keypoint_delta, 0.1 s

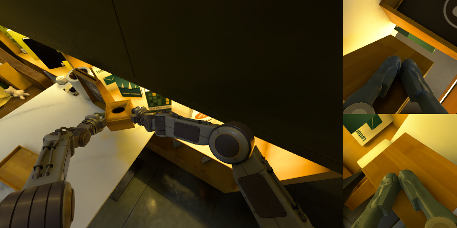R -174 503 351, -61 49 62, 10 83 -55, 0. L -313 502 325, 2 56 83, -10 -82 56, 0. Base. Camera 1370, 0 83 56, 100 0 0

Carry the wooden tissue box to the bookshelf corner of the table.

R496500499497499498497499498 L506500503505500500504500500
